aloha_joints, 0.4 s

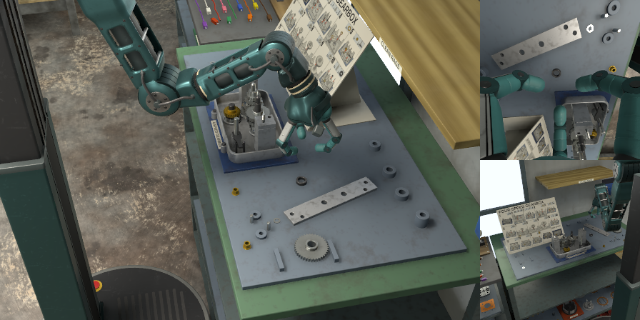R joints 16 14 107 -10 -83 -166, 485 -139 1019, 0 1 -100, -84 54 0, 45, tips 0 -31 136, 27 16 137, -27 15 137. Torso joints 829. Base. Camera 151 -1169 1941, 14 73 -66, 98 -19 -1
[0.286, 0.253, 1.874, -0.180, -1.454, -2.895, 0.31, 0.000, -0.031, 0.136, 0.027, 0.016, 0.137, -0.027, 0.015, 0.137, 0.829, 0.000, 0.000, 0.000]

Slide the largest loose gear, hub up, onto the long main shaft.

[0.490, 0.328, 1.737, -0.188, -1.392, -2.885, 0.31, 0.000, -0.030, 0.137, 0.026, 0.015, 0.137, -0.027, 0.016, 0.137, 0.829, 0.000, 0.000, -0.001]
